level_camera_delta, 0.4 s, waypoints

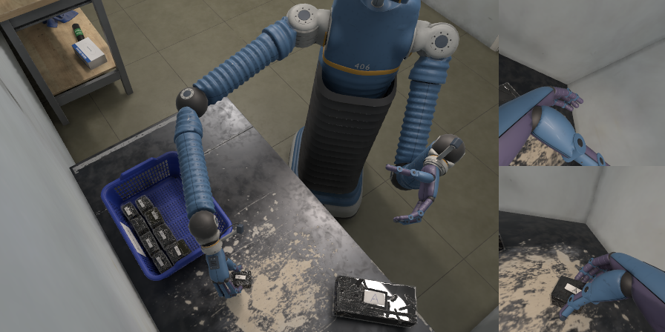R -30 1316 394, 44 90 -2, -5 0 -100, 54, tips 16 5 144, 23 73 142, 6 75 142, -11 76 137. L 391 954 514, -96 -16 -24, -18 -36 92, 116, tips 15 27 139, 23 -111 142, 6 -111 142, -11 -112 137. Camera 1426, 0 85 53, 100 0 0

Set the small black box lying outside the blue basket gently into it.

R499494502500501500484t500518502i499491498m500493498r500497499 L500500500
